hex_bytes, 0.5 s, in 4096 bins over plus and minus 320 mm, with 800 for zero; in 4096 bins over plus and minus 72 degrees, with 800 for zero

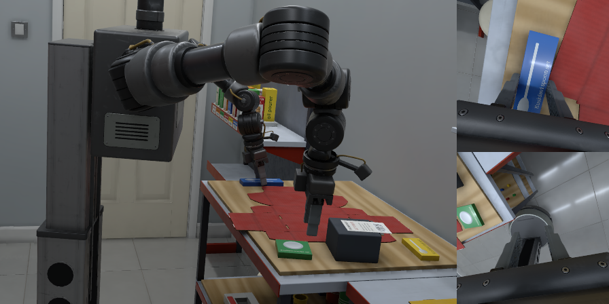R 201 406 1136, 0 99 17, 1 17 -99, 40. L 163 568 2006, 28 96 8, 27 0 -96, 44. Base. Camera 599, 2 23 97, 100 -8 0

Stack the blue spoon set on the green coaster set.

800800800800800800A2885480E6EB7F97FD81CA69800800800
